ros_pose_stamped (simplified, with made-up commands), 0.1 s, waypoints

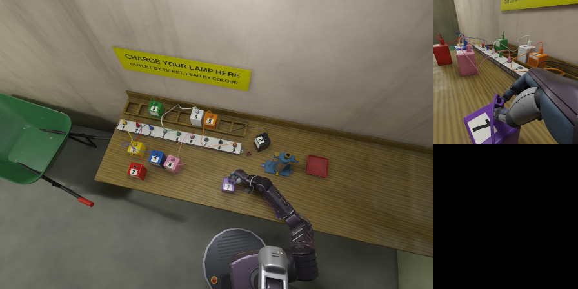R 472 5 110, -7 66 -75, 96 26 14, 3, tips 16 27 104, 15 48 106, 6 38 53, -8 36 47, -18 35 43. Base. Camera 176 104 1387, 37 -4 -93, -14 -99 -1
pose: {position: {x: 0.4716, y: 0.0052, z: 0.1105}, orientation: {x: -0.550, y: -0.757, z: -0.262, w: 0.236}}
gripper: {position: 0.0030}
thumb: {thumb_x: 0.0156, thumb_y: 0.0270, thumb_z: 0.1041}
index: {index_x: 0.0149, index_y: 0.0477, index_z: 0.1058}
middle: {middle_x: 0.0057, middle_y: 0.0375, middle_z: 0.0530}
ring: {ring_x: -0.0082, ring_y: 0.0358, ring_z: 0.0472}
little: {little_x: -0.0184, little_y: 0.0347, little_z: 0.0428}
base: {forward: 0.0000, left: 0.0000, turn_left: 0.000}

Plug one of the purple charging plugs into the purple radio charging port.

pose: {position: {x: 0.4697, y: 0.0050, z: 0.1034}, orientation: {x: -0.548, y: -0.759, z: -0.267, w: 0.230}}
gripper: {position: 0.0000}
thumb: {thumb_x: 0.0176, thumb_y: 0.0469, thumb_z: 0.0961}
index: {index_x: 0.0172, index_y: 0.0279, index_z: 0.0966}
middle: {middle_x: 0.0057, middle_y: 0.0371, middle_z: 0.0532}
ring: {ring_x: -0.0082, ring_y: 0.0360, ring_z: 0.0471}
little: {little_x: -0.0181, little_y: 0.0347, little_z: 0.0427}
base: {forward: -0.0002, left: 0.0003, turn_left: 0.001}
